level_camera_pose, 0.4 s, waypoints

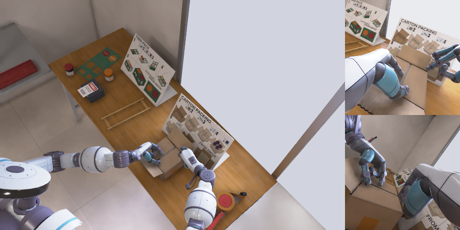R 123 1672 794, -28 81 52, -38 -59 71, 0, tips 30 54 100, 26 60 154, 9 55 93. L 1 1705 796, 73 67 -15, -20 -1 -98, 20, tips 23 -30 153, 23 -86 154, 9 -54 91. Base. Camera 1828, 4 84 54, 100 -5 0
R531918449472581552462441571000t500500500i500500500m500500500 L500926449573567485480499402020t500500500i500500500m500500500 B500500500

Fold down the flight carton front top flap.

R550916444467565569472424558000 L500927449572567485480499402022t499501500i499499500
